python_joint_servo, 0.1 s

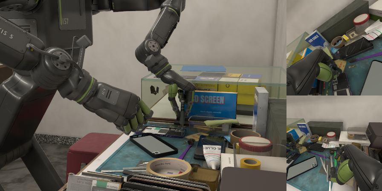R joints 105 86 -145 124 31 -6 92, 370 -243 135, 0 65 -76, 100 0 0, 16, tips 17 25 107, 17 69 108, 6 44 74, -10 40 66, -21 39 59. L joints 93 18 -130 116 -147 72 -48, 435 61 85, 6 -7 -100, -98 -17 -4, 1, tips 17 -34 124, 16 -56 126, 6 -45 62, -10 -44 55, -20 -38 54. Torso joints 450. Base. Camera 609 -901 349, -29 93 -21, 95 30 -1
right.servo_j([1.835, 1.495, -2.528, 2.158, 0.539, -0.099, 1.607])
right.gripper.move(0.016)
right.move_thumb(0.017, 0.025, 0.107)
right.move_index(0.017, 0.069, 0.108)
right.move_middle(0.006, 0.044, 0.074)
right.move_ring(-0.010, 0.040, 0.066)
right.move_little(-0.021, 0.039, 0.059)
left.servo_j([1.620, 0.321, -2.266, 2.021, -2.560, 1.263, -0.835])
left.gripper.move(0.001)
left.move_thumb(0.017, -0.034, 0.124)
left.move_index(0.016, -0.056, 0.126)
left.move_middle(0.006, -0.045, 0.062)
left.move_ring(-0.010, -0.044, 0.055)
left.move_little(-0.020, -0.038, 0.054)
torso.move(0.450)
base.move(0.000, 0.000, 0.000)

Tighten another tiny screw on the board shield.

right.servo_j([1.836, 1.495, -2.529, 2.157, 0.540, -0.099, 1.606])
right.move_middle(0.006, 0.044, 0.073)
right.move_little(-0.021, 0.040, 0.059)
left.servo_j([1.632, 0.341, -2.287, 2.028, -2.601, 1.201, -0.882])
left.gripper.move(0.000)
left.move_thumb(0.018, -0.052, 0.118)
left.move_index(0.020, -0.036, 0.118)
left.move_little(-0.020, -0.038, 0.055)
